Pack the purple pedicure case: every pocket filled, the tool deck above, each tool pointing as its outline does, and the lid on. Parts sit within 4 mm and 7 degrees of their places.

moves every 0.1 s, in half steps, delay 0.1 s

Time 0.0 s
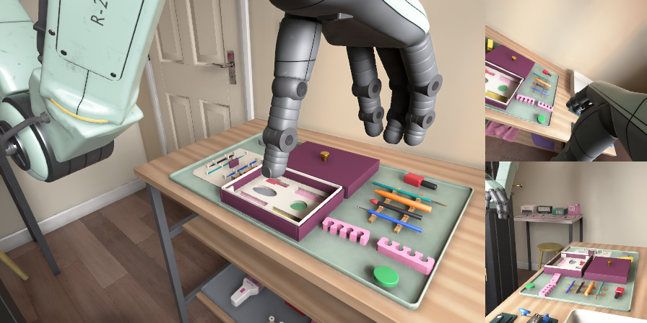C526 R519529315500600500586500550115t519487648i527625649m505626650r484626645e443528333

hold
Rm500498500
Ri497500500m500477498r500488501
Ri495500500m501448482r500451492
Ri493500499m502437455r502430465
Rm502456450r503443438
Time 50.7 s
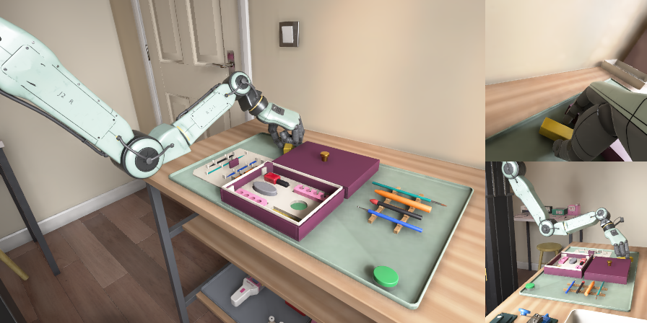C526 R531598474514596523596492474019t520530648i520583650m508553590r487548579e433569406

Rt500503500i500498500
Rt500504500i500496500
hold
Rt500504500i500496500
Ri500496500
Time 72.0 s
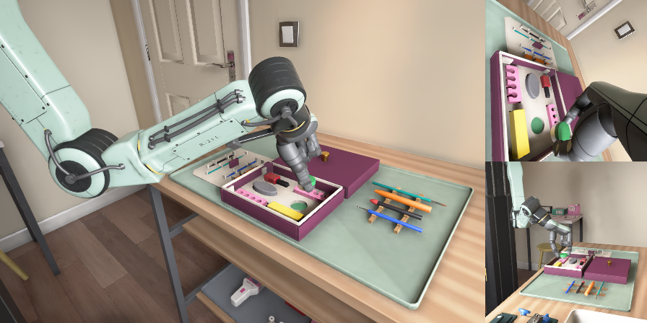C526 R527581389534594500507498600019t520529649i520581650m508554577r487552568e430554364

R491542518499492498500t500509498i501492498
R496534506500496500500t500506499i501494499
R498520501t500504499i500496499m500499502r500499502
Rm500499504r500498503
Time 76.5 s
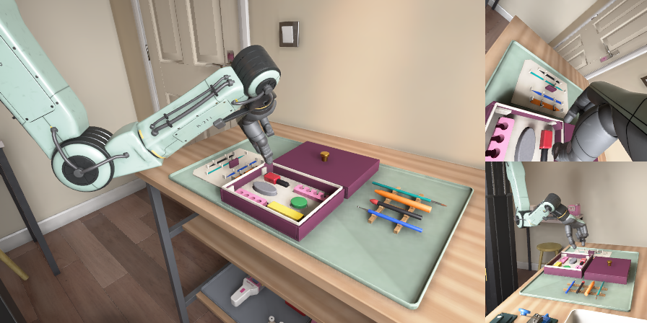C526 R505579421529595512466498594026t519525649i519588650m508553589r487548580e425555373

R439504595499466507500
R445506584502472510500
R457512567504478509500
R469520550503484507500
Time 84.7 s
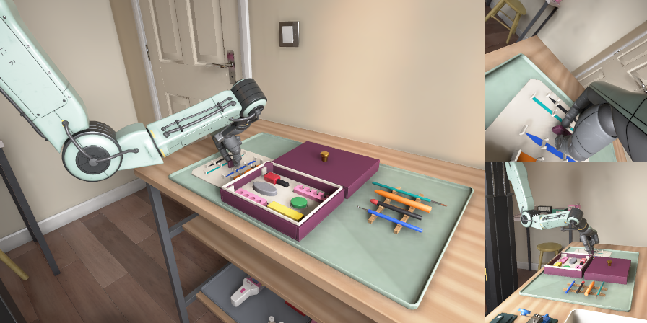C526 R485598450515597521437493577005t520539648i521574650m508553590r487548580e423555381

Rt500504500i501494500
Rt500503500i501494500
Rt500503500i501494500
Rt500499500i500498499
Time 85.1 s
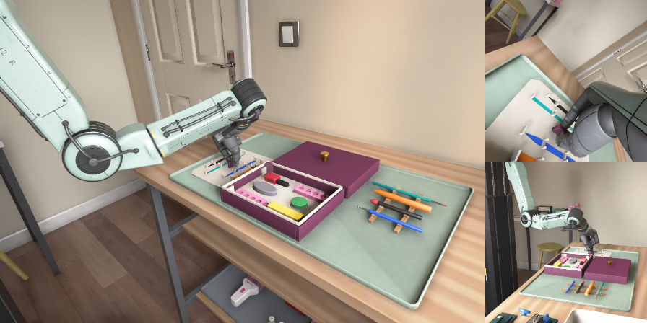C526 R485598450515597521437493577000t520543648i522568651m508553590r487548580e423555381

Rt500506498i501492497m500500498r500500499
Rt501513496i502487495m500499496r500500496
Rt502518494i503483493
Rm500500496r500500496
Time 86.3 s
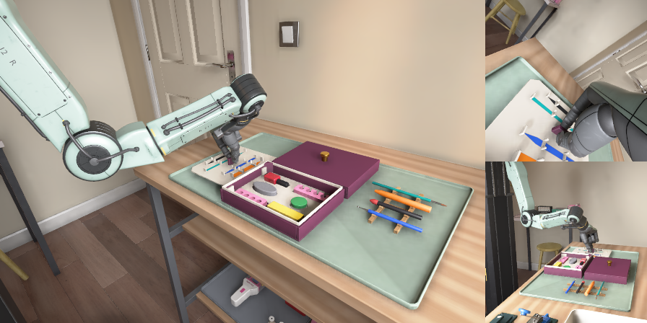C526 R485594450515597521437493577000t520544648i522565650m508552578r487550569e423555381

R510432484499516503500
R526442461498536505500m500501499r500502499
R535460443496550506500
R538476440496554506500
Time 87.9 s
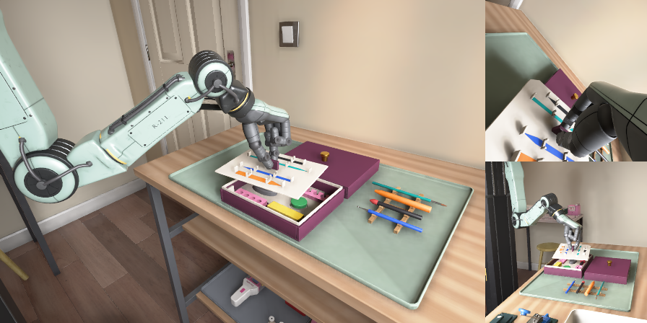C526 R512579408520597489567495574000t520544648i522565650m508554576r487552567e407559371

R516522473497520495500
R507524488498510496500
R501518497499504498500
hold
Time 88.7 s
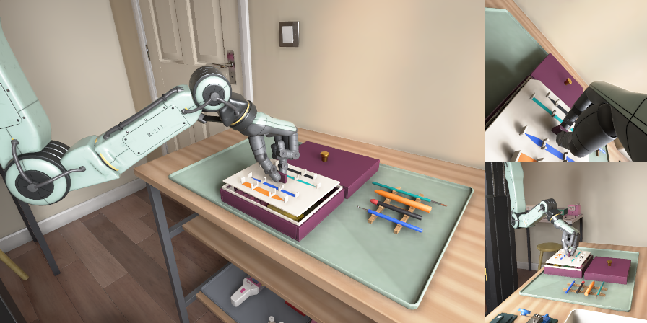C526 R516585401521597485578493562000t520544648i522565650m508554576r487552567e404560370

R498502501499500503500
R498506501498500505500
R498506501499500507500
R498506501501500506500
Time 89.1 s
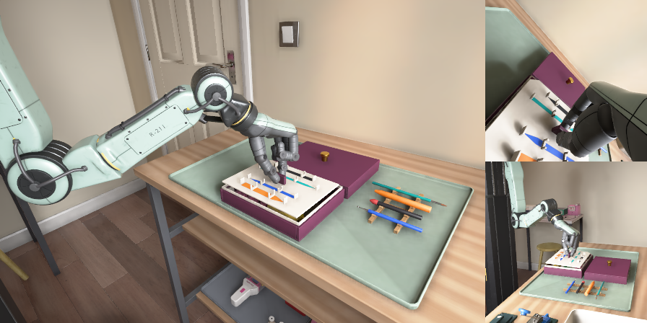C526 R515586401518597484578495562000t520544648i522565650m508554576r487552567e405560370

R500506500
R502506499
R507502501
R512500501
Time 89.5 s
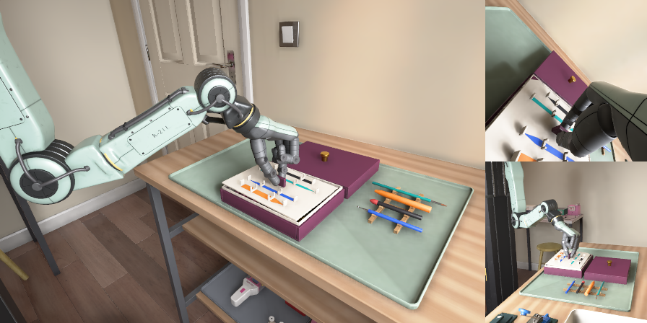C526 R515587401516597485578497562000t520544648i522565650m508554576r487552567e406560370

R513500500
R508502498
R504502498500500496500i503485494
R500508500500500491500
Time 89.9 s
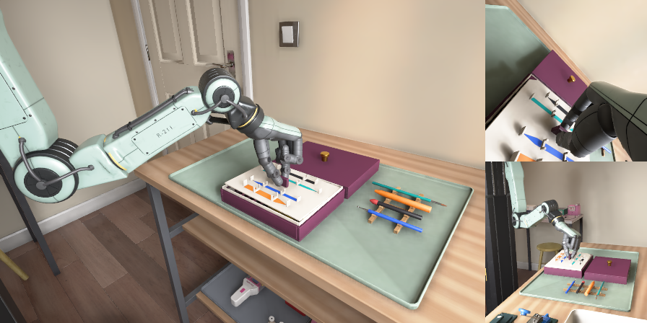C526 R517588401517597485578496562000t520543648i522564650m508554576r487552567e408559371

R496514500500500491500
R496514500501500493500
R496508500
Rt503518494
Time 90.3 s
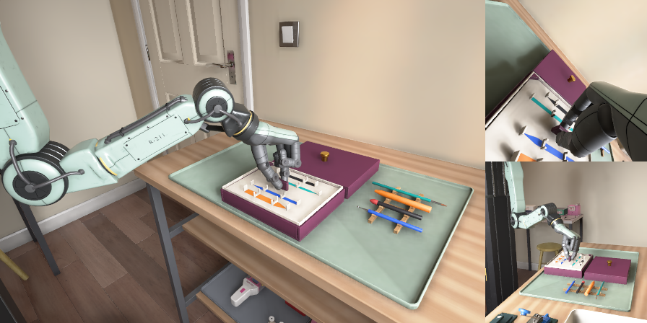C526 R517590401522596485578492562000t520544648i523565650m508554576r487552567e403560370

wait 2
R500502500t502513496i501488496
Rt500504499i500496499
Rt500499500i501500500
Ri501500500
Rt500499500i500500499
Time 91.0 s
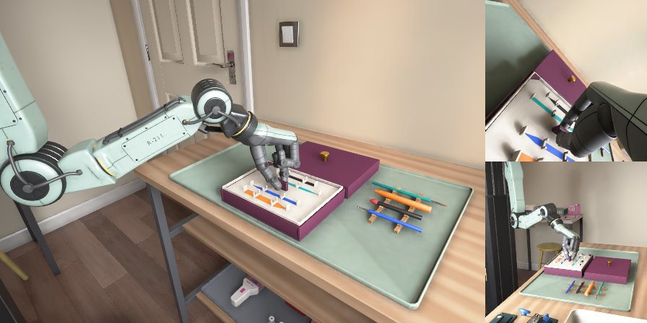C526 R516590401522596485578492562000t520543648i523566651m508554576r487552567e402560370

Ri500501500
Rt501497500i500503500
Rt501496500i500504500
Ri499504500m500500501r500499501
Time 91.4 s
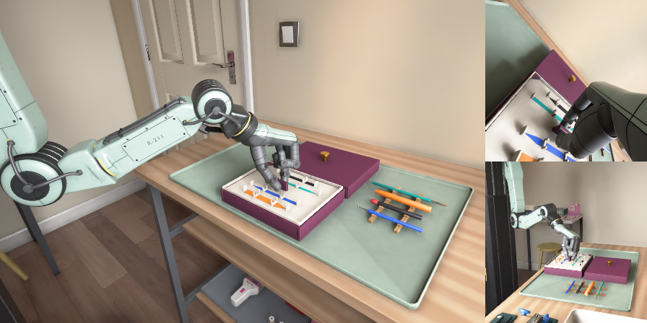C526 R516590401522596485578492562002t520540648i523569650m508554576r487552567e402560370

Rt500499500i499504500m500499505r500498505
Rm500499505
Rt499499500m500499503
Rm500500501
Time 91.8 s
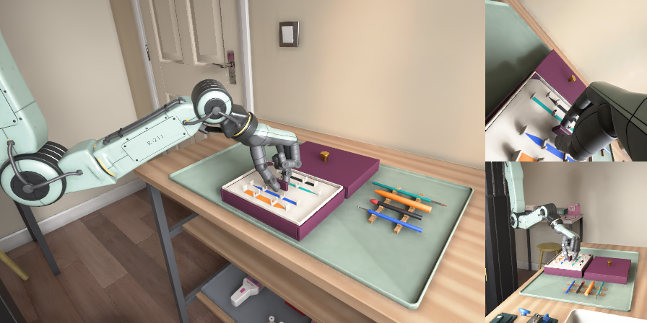C526 R516590401522596485578492562005t520538648i522573650m508553581r487550572e402560370

Rt499500500i499500500m500500502r500499502
Rt500501500m500499504r500499504
R500496500m500498505r500499505
R500484500m500499504r500499505
R503468501m500500503
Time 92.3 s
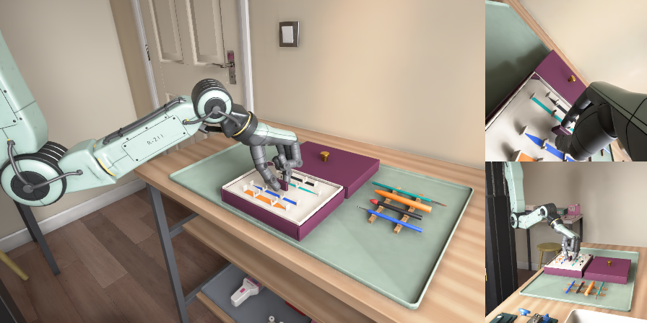C526 R516590401522596485578492562005t520539648i521573650m508552585r487549576e402560370

R521456501504498498500m500501503r500500502
R543454502510498498500
R578466505517498494500m500501502
R605482508520496491500
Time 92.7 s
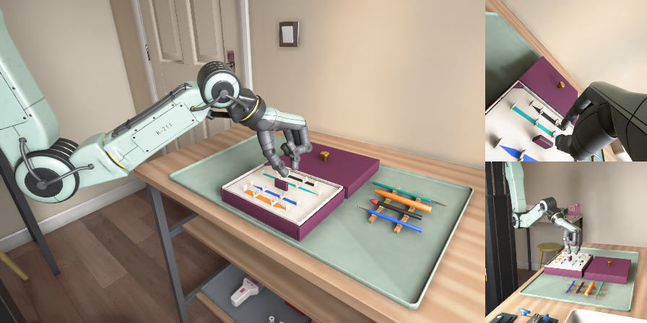C526 R523580402524597491577487562004t520539648i521573650m508552589r487549579e408559371

R618492510515496490500
R621498513509496491500
R620500514500498496500
R616500516492500502500
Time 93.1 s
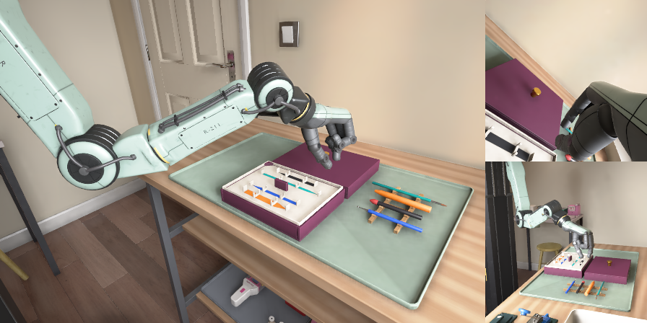C526 R550579405529596500574477563005t520539648i521573650m508553590r487549579e428554372

R605504516486502507500
R592508516484502508500
R575514513485502505500
R556524511488502503500
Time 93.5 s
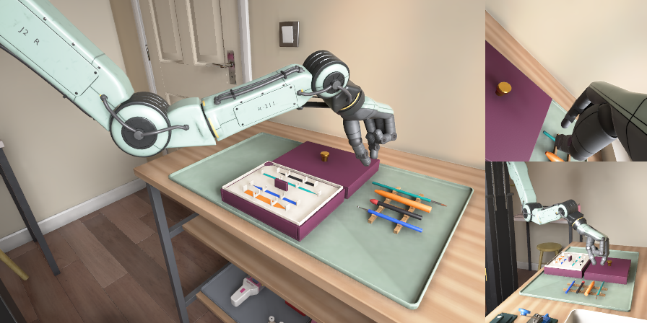C526 R572581408523597490576488564005t520539648i521573650m508553590r487549579e452542377

R537528507493502503500
R517528503495500503500
R504522503
hold
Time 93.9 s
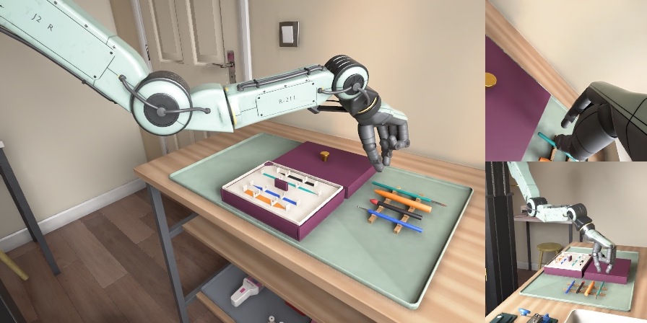C526 R578586409520597485577494564005t520539648i521573650m508553590r487549579e462534380

hold
hold
hold
R502510499500502500500
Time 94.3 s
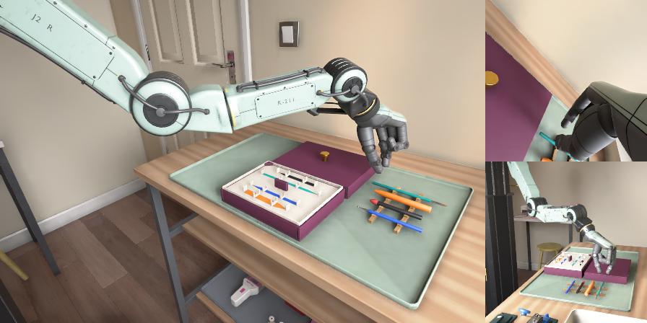C526 R578587409521597485576494564005t520539648i521573650m508553590r487549579e462534380

R502522499
R500534500499502498500
R503542501
R500542500
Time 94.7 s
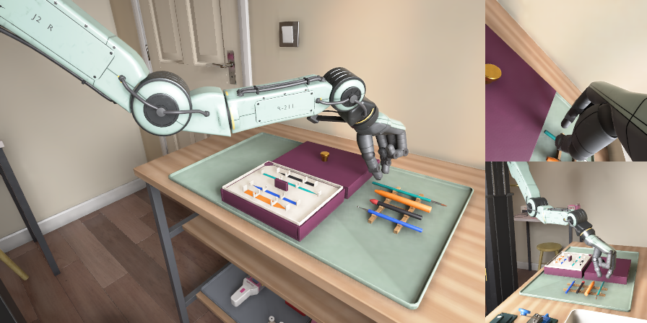C526 R579593409521596484577494563005t520539648i521573650m508553590r487549579e462534380

R500532500
R500520500
R500510500
R500504500
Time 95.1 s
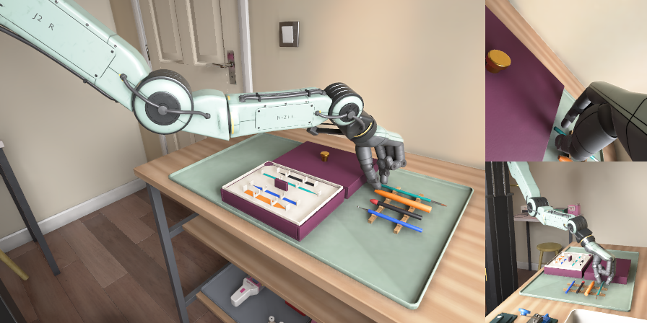C526 R579599409521596484577493563005t520539648i521573650m508553590r487549579e462533380

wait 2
Ri500498500
Rt500503501i500495500
Ri501494500
Rt500504500i501494500
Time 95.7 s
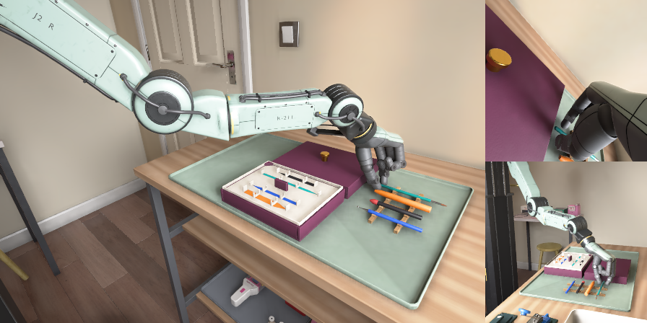C526 R579599409521596484577493563003t520540649i521571650m508553590r487549579e462533380

Rt500506500i501494500
Rt500506500i501495500
Rt500502499i500497499
Rt501505498i501493497m500500498r500500498
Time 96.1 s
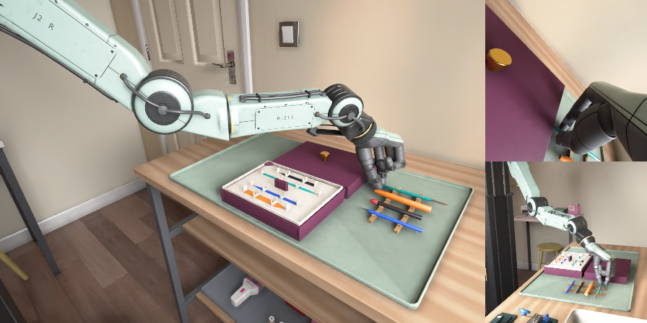C526 R579599409521596484577493563000t520544650i522566651m508553590r487549579e462533380

Rt501506497i501493497m500499496r500500496
Rt501509497i500497498
Rt501508498i500499499m500500496r500500497
Ri500499499m500500496r500500497
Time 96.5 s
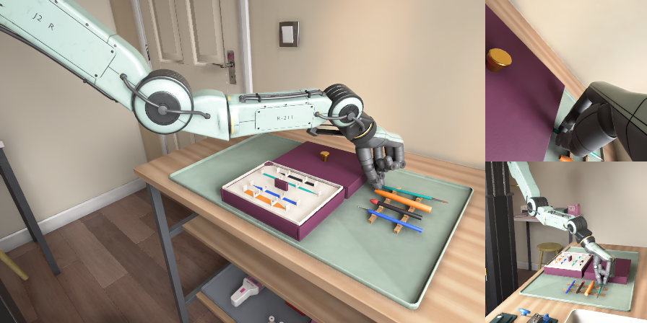C526 R579599409521596484577493563000t519541649i523561650m508552587r487549576e462533380

hold
R500498500i500499499m500500496r500501497
R500484500
R498466501i500499499m500501497r500501497
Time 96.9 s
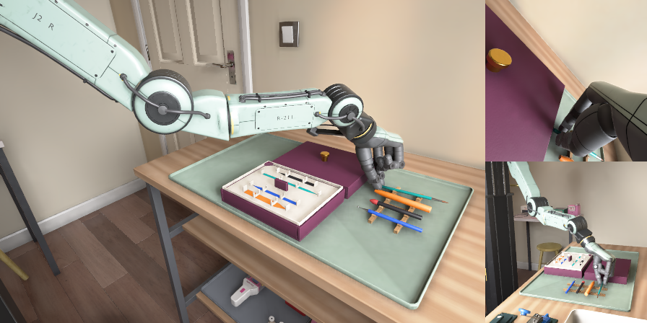C526 R579599409521596484577493563000t519541649i523561650m508552582r487549573e462533380

R496446500502500499500
R489432501505500497500
R470438501507498497500
R449456504509498496500
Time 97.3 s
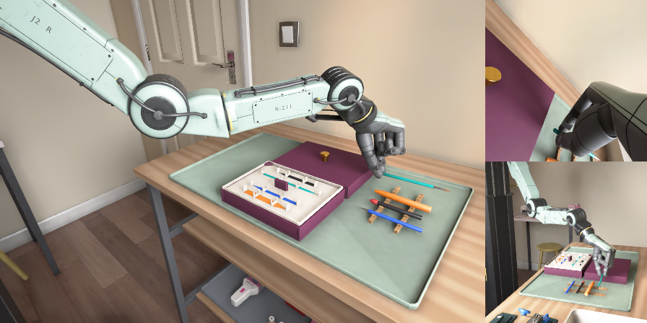C526 R578588409523596486577491563000t519541649i523561650m508553579r487550570e460535379

R441464506513498494500
R426470508514498493500
R409480508514498493500
R394490510514498496500t502509497m500501499r500501499
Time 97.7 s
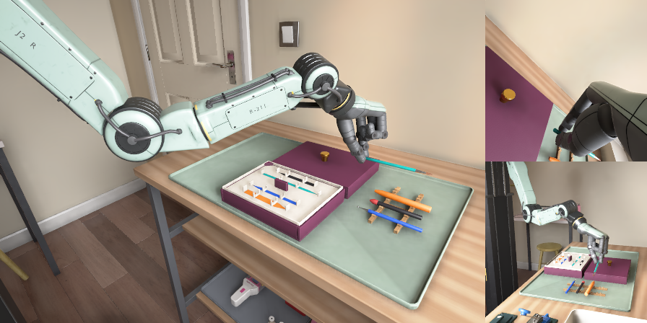C526 R565579411528596495575482563000t519541649i523561650m508553579r487550570e446546377

R383494515
R379498520500498504500
R378502523491500509500
R384506522485502511500
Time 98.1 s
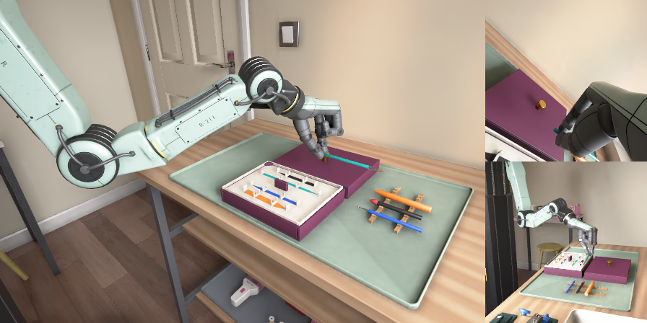C526 R540577414530596500574477563000t520542649i522561650m508554578r487551569e424556374

R394510519483502510500
R412516515485502510500
R434524511488502508500
R458530509491502504500
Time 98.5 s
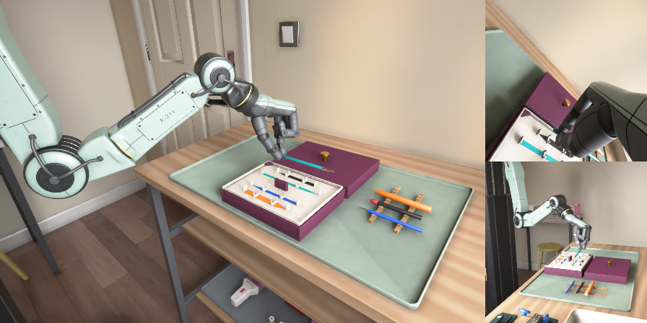C526 R516579418524597489577488563000t520542649i522561650m508554578r487551569e408559373

R480528505495500503500
R495522503
R500512500499500503500
hold
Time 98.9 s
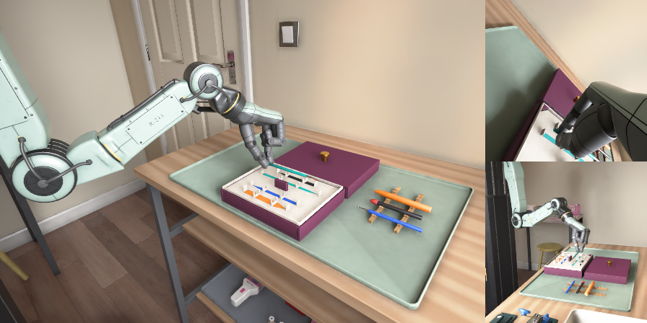C526 R510584419522596485577493563000t520542649i522561650m508554578r487551569e404560372

hold
R502504499500502500500
R504512498499504498500
R502518499
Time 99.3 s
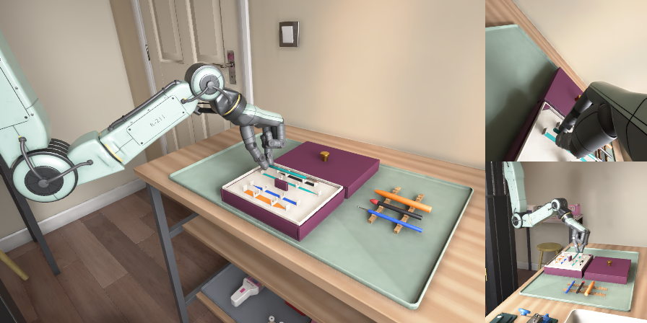C526 R511585418521597484578494563000t520542649i522561650m508554578r487551569e404560372

R500518500
R500514500
R500508500
hold
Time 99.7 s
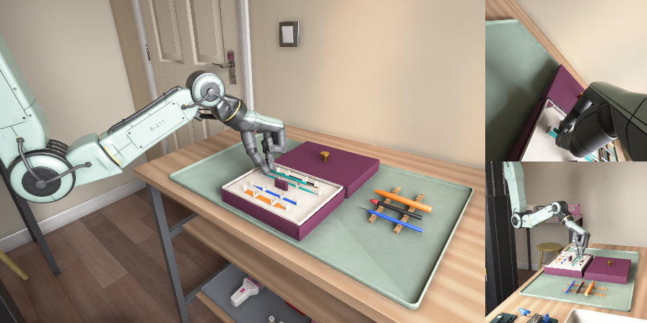C526 R511589418521596483578493562000t520542649i522561650m508554578r487551569e403560372

hold
Rt502507498i500501500
Rt501502499i500500501
Rt500499500
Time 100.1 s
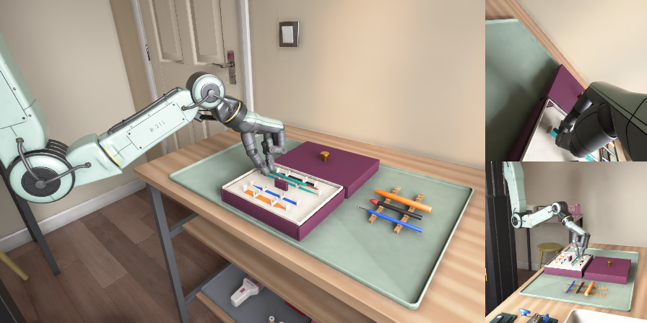C526 R511589418521596484578493562000t520541649i522562650m508554578r487551569e403560372

Ri500501500
hold
Rt500499500i499502501
Rt500498500i499506502
